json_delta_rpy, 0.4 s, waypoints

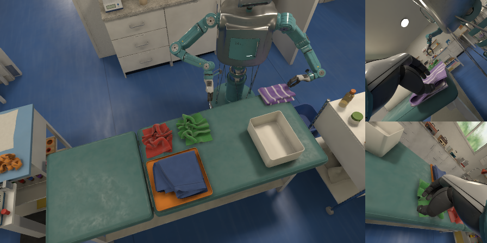R 464 -211 846, 10 1 -99, 99 6 10, 27, tips 15 26 124, 21 68 125, 4 68 125. L 216 389 739, 29 -64 -71, -29 65 -70, 26, tips 15 -26 124, 21 -68 125, 4 -68 125. Base. Camera 1573 -169 2253, -53 -13 -84, -13 99 -7

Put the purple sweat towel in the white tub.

{"right": {"position": {"x": 0.1, "y": 0.1, "z": 0.0}, "thumb": {"thumb_x": 0.1, "thumb_y": -0.2, "thumb_z": 0.0}, "index": {"index_x": 0.0, "index_y": -0.2, "index_z": 0.0}}, "left": {"position": {"x": 6.4, "y": 13.7, "z": -13.4}, "rotation": {"roll": -1.9, "pitch": -0.6, "yaw": -0.3}, "grip": 0.58, "thumb": {"thumb_x": 0.0, "thumb_y": 15.0, "thumb_z": 0.0}, "index": {"index_x": 0.0, "index_y": -14.0, "index_z": 0.0}, "middle": {"middle_x": 0.0, "middle_y": -15.0, "middle_z": 0.0}}, "base": {"forward": 0.0, "left": -0.2, "turn_left": 0.0}}
